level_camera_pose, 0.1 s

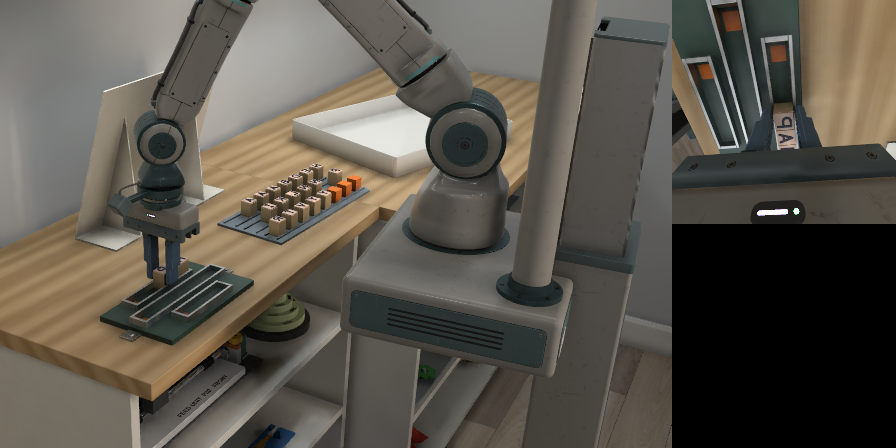R -238 669 1299, 0 100 0, -89 0 46, 26. Base. Camera 1505, 2 40 92, 100 -5 0
R441667575500600500411500546026 B500500500

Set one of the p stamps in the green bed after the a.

R441667575500600500411500546034
